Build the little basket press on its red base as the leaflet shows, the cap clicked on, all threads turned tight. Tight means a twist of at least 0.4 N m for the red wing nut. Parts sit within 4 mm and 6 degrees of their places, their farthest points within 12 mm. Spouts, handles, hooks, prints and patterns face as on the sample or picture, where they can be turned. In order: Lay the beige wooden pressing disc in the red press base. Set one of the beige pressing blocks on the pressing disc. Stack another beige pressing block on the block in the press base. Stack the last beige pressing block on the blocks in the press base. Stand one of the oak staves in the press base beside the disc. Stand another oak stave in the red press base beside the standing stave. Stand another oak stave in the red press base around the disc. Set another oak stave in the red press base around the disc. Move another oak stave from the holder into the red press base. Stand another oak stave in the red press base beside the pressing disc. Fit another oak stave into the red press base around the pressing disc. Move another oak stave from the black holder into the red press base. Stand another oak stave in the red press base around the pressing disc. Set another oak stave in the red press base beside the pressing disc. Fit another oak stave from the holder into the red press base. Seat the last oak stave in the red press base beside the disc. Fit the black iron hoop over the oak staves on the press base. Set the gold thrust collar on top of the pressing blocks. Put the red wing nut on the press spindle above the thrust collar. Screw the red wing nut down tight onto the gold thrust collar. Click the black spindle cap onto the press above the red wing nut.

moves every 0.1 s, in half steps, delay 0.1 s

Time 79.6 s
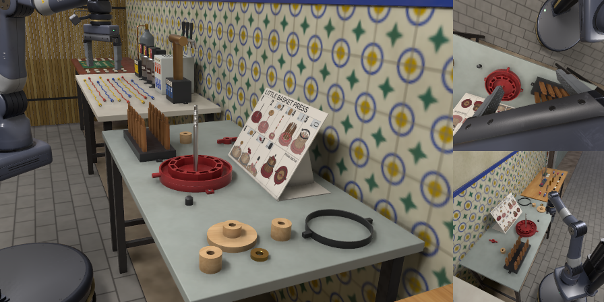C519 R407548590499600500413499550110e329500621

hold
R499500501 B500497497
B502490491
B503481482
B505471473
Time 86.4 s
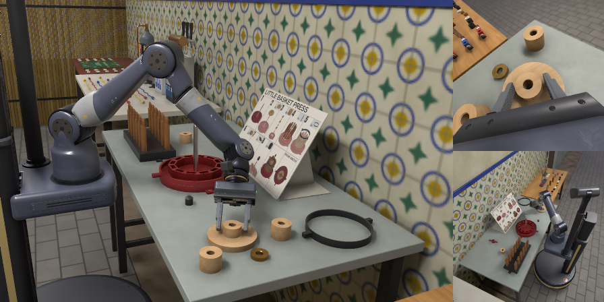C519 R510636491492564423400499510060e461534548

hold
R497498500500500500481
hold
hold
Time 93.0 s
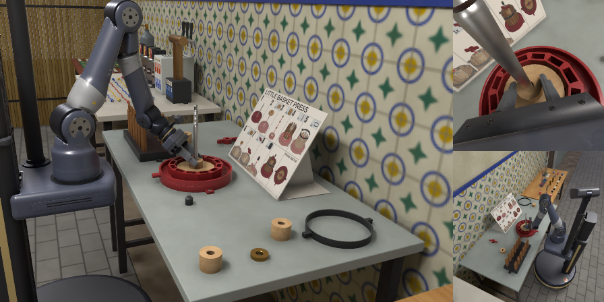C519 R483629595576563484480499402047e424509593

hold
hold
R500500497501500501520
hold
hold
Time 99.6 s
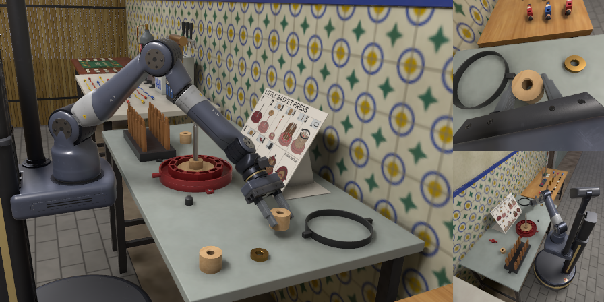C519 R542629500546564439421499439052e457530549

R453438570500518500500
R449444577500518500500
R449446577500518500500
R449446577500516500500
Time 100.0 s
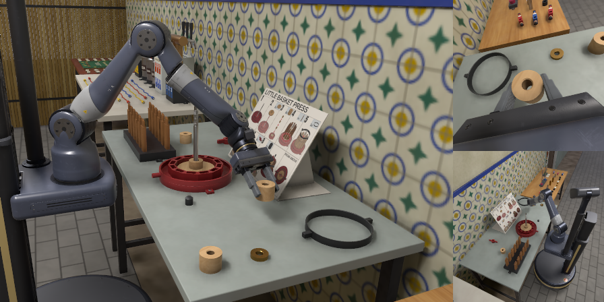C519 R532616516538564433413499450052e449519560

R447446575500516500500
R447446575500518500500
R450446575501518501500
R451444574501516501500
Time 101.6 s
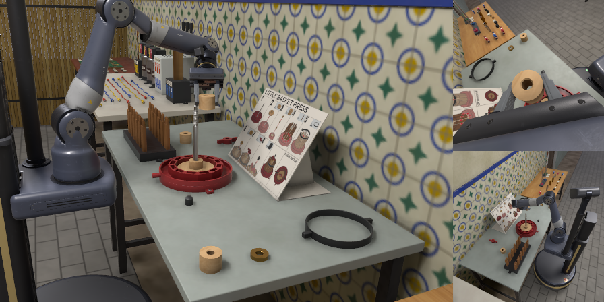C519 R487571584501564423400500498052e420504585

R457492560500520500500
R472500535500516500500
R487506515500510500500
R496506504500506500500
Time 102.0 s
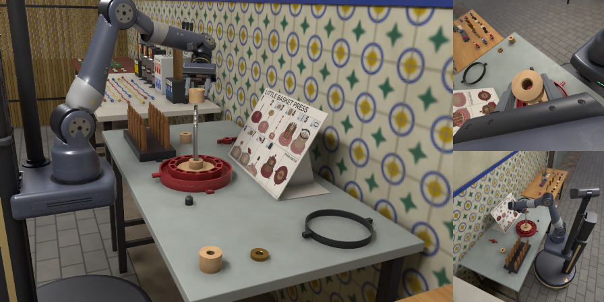C519 R481571593493563423400499509052e421506589

hold
hold
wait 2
R499500496
R500500494
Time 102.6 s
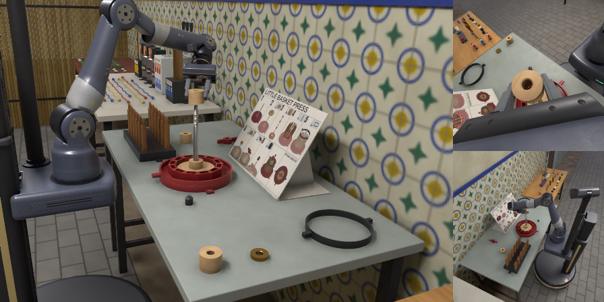C519 R481572593492563423401500510052e421506590

hold
hold
hold
R499510499
R497524497501500501500
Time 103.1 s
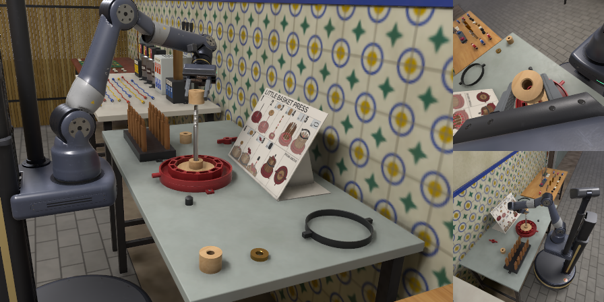C519 R481572592492563423401500510052e422506590

R497536497
R499542499
R500556500
R499572499
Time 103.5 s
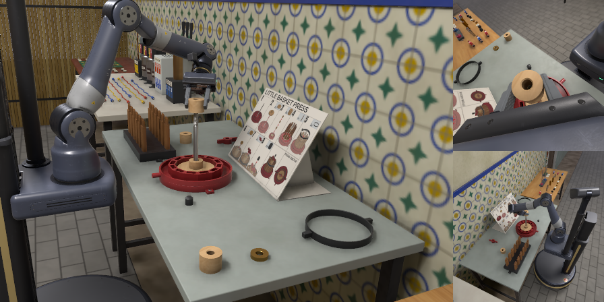C519 R481582592491564423401499510052e424508592

R500582497
R500590497
R500592497
R501588499
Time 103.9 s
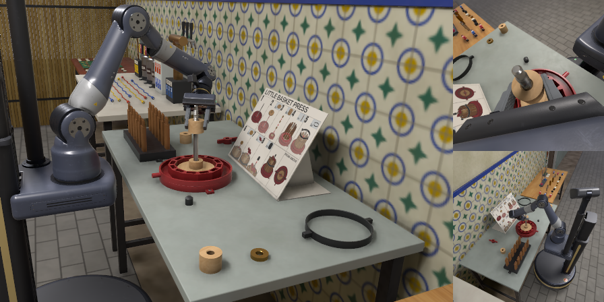C519 R480602592491563423401499510052e431513597

R501584499
R500576497
R500560497
R500540497
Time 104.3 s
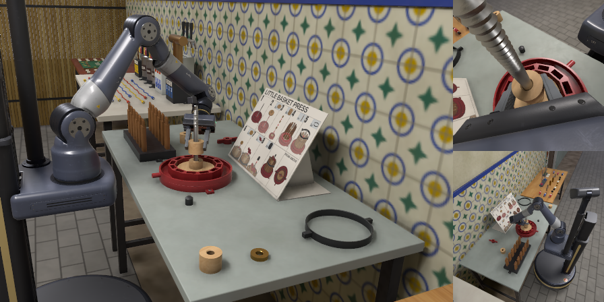C519 R480618592491563423401499510052e438520602

R500526497
R501516499
R500508497
hold
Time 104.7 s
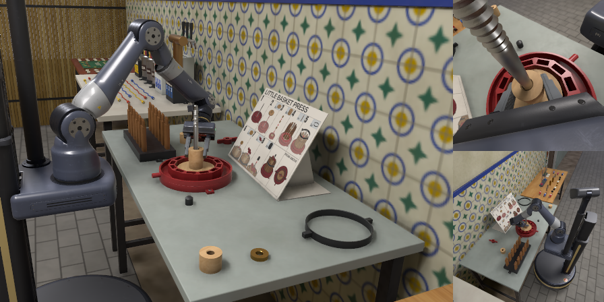C519 R480623592492563423401499510052e439522603

hold
R500500497500500500520
hold
hold
hold
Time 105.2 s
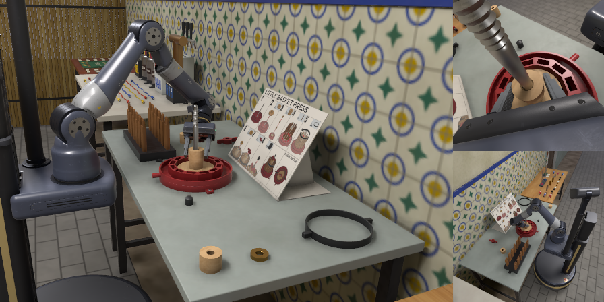C519 R481623592492563423400499510069e440523603

hold
hold
R500492506
R501480516
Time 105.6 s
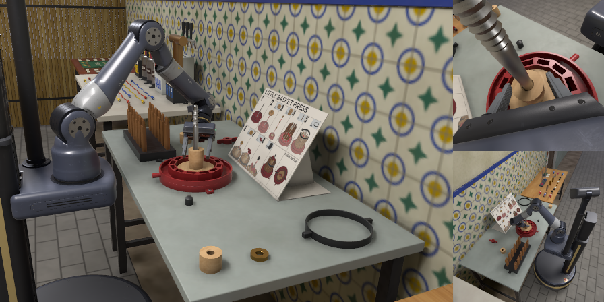C519 R481622593492563423401499510072e439523603

R501468524
R501458524501504499500
R500440511500506500500
R499418490500508500500
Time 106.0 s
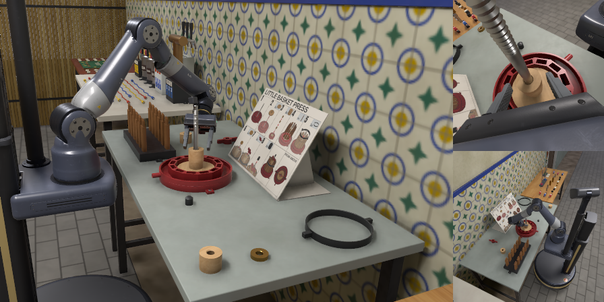C519 R481613597490564423401499512072e436520602

R498406469500508500508
R498404455500508500500
R500408445500508500500
R500412436500508500500
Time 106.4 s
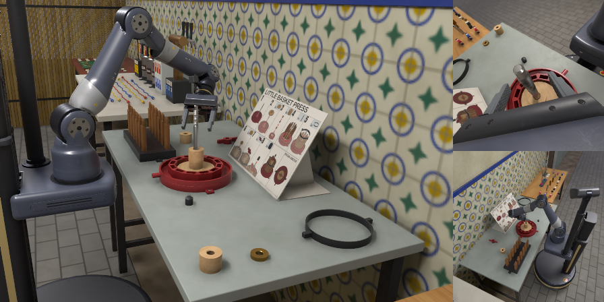C519 R481593589485564425402499518080e429511592

R500422425500508500500
R502436415499510501500
R505456407499510501500
R508480401500510500500
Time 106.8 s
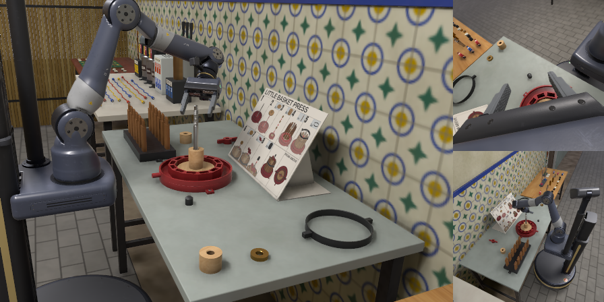C519 R482579571480564426403499525080e424505581

R510504397499512499500
R510522400499512499500
R511536401500510500500
R512542406500508500500
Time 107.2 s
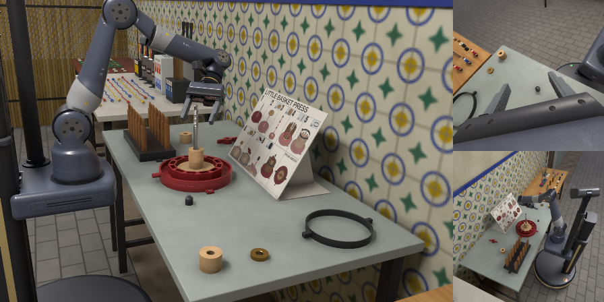C519 R484582549473564428406499534080e427505573

R512546406500510500500
R512546406499510499500
R512544406499510499500
R511544404500510500500
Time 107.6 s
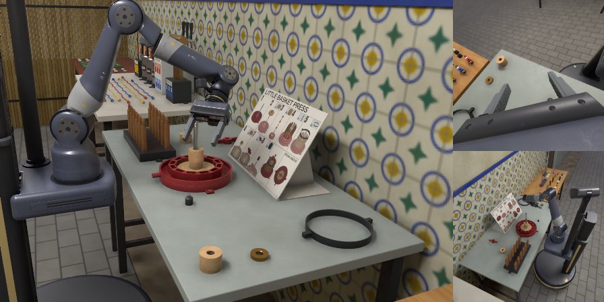C519 R487593528468564430409499541080e434508566

R512542406500510500500
R512540406499510499500
R511538404499508499500
R511538404500508500500
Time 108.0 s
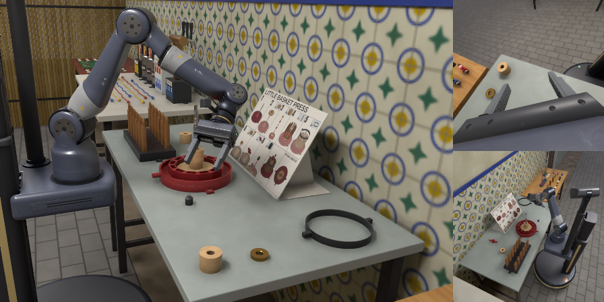C519 R489602507462564433412499548080e443514556

R512538403500510500500
R512538403499510499500
R511538404499510499500
R511538404499510499500
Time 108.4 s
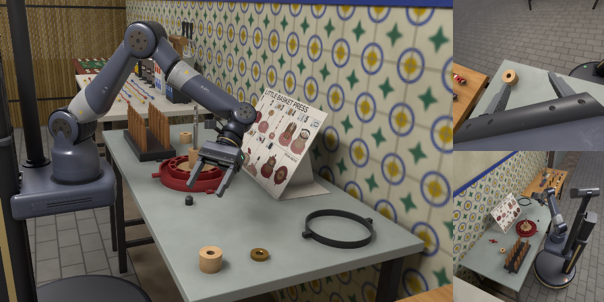C519 R492610485457564436417499555080e451524544

R512540406500508500500
R512544408500510500500
R509546417499512499500
R507546432499510499500
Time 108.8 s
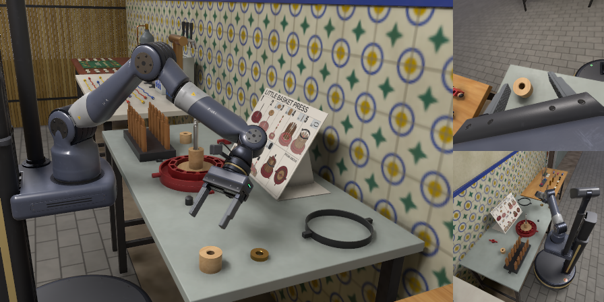C519 R494620465452564440422499562080e458538531

R505540456499508499500
R502530479500508500500
R499518493
hold
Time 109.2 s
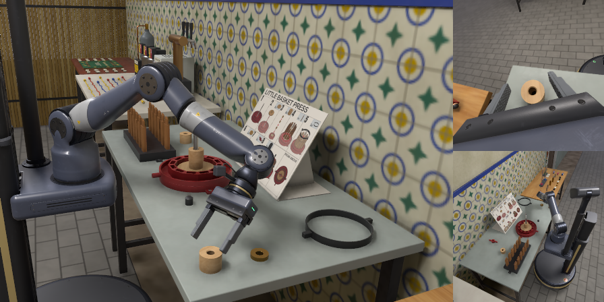C519 R495628459448564443425498567080e461547526

R500498500499500499500
hold
R499498501
R499506501
R500518503
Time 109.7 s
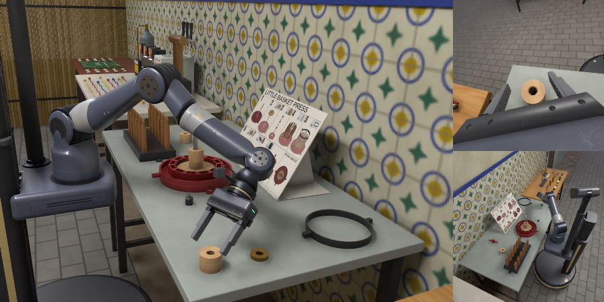C519 R495628459448564443425499567080e461547526

R500532503
R500544503
R499544501500500500485
R499532501
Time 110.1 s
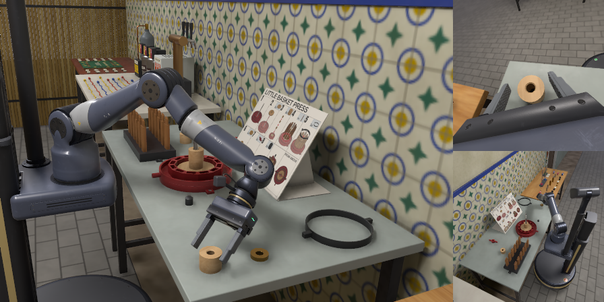C519 R495636459448564443425499567079e463552525

R499516501
R499506501
hold
R499498501500500500482
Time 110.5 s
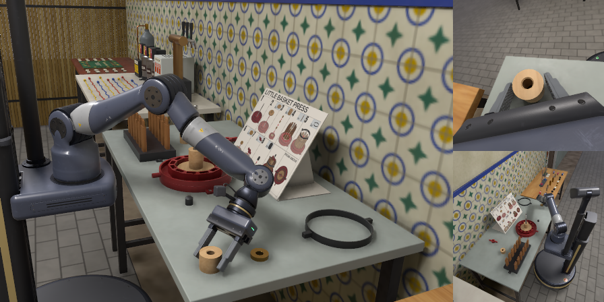C519 R495639459448564443425499567065e464554525

hold
hold
hold
R497496500
R497488500500500500492
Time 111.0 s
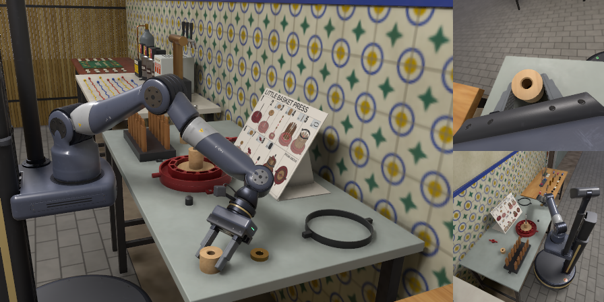C519 R495639459448564443425499567052e464554525

R499476501500502500500
R496474507500510500500
R493474515500520500500
R486472532500528500500
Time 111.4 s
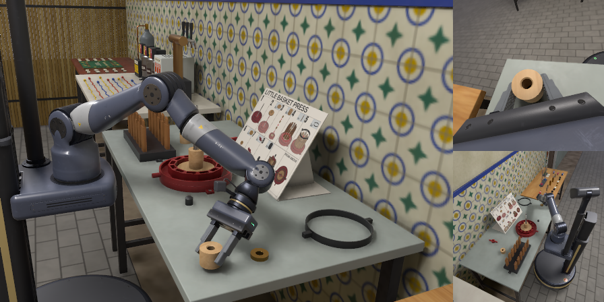C519 R495635460445564446429499570052e463553525

R479468550500534500500
R473464567500536500500
R470464581500536500500
R467466593500536500500
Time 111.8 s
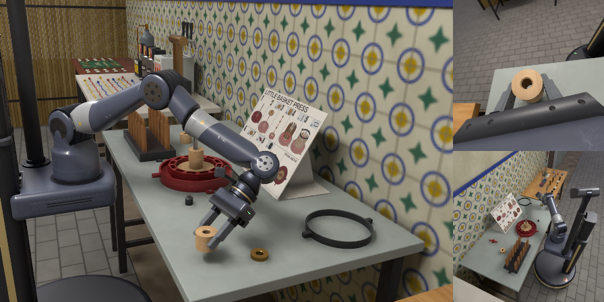C519 R490628472434564461449499586052e462548528

R465466600500538500500
R463466604500538500500
R465466605501538501500
R466466607501538501500
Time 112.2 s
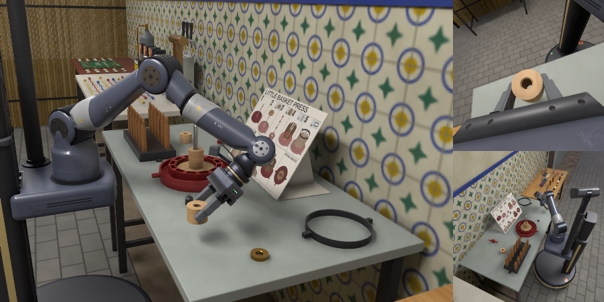C519 R483621493426564480474500596052e459538535

R468466605500538500500
R469466604500538500500
R469466601501538501500
R472462598503536500500
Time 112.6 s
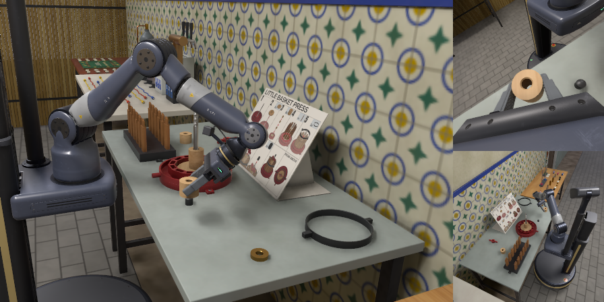C519 R477614516423564501502500600052e454529541

R472460595501538499500
R472456595500538500500
R474454594500538500500
R476448594500538500500
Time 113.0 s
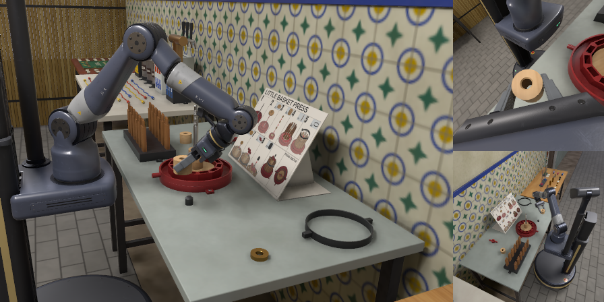C519 R471605537426564522528500596052e446518546

R478444593501538501500
R484440593503536500500
R491438592501534499500
R498438590500530500500
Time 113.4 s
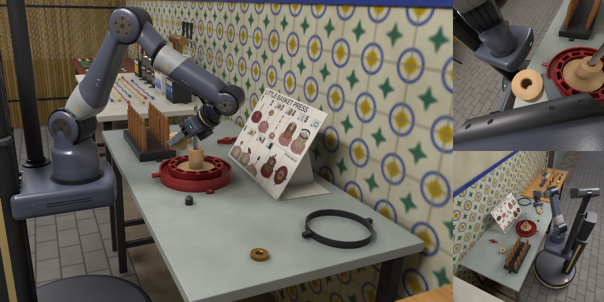C519 R467593557435564541553500585052e434509552

R506438591500526500500
R516438590500522500500
R523440588503520500500
R529444588503518500500
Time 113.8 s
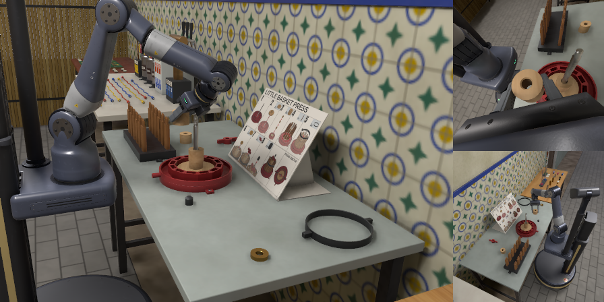C519 R469580576443564551567501574052e427504559

R535448586500514500500
R536462576500510500500
R532480563
R522500540
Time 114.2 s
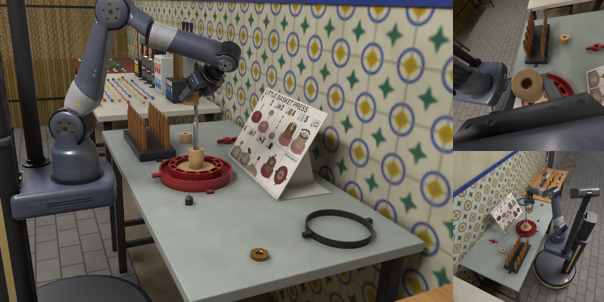C519 R477570594448564556574501568052e428505564

R509512519
R503510506
hold
hold
